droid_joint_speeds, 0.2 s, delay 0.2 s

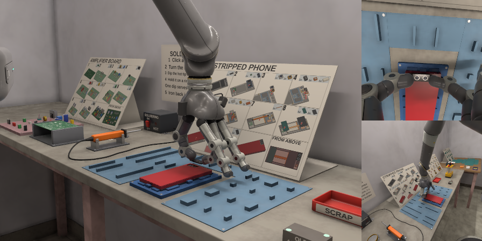R joints -38 52 -25 104 28 38 47, 567 165 33, 0 0 -100, 39 -92 0, 26, tips 0 -27 158, 30 116 164, 0 22 160, -30 115 164. Torso joints 830. Base. Camera 204 -671 308, 35 92 -19, 94 -35 0

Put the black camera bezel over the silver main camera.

[0.00, 0.00, 0.00, 0.00, 0.00, 0.00, 0.00, 0.85, 0.000, 0.000, 0.000, 0.000, 0.000, 0.000, 0.000, 0.000, 0.000, 0.000, 0.000, 0.000, 0.000, 0.000, 0.000, 0.00]
